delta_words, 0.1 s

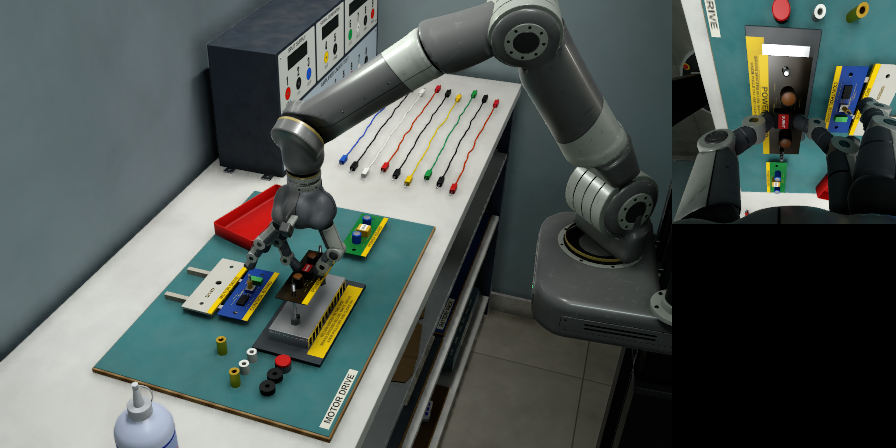R -62 853 1151, 0 100 0, -93 0 36, 22, tips 0 -25 175, 30 103 172, 0 21 178, -30 103 173. Base. Camera 992, -1 55 83, 100 1 0

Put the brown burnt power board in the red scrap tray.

R up 21 tipaway 0 close 15t500509497i500493504m500484495r500495502 B500500500
